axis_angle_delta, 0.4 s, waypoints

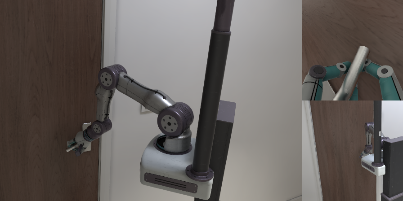R 540 -115 987, 70 -17 -69, 67 -19 72, 0, tips 0 -7 117, 6 4 118, -3 2 116. Camera -112 1035 1741, 24 -90 -36, -96 -28 8

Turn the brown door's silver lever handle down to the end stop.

position: -1.0 -0.4 -1.8; rotation: -0.73 0.14 0.66 17.9; gripper: 1.6; thumb: 0.0 -1.0 0.6; index: 1.1 0.6 0.7; middle: -1.2 0.7 0.7
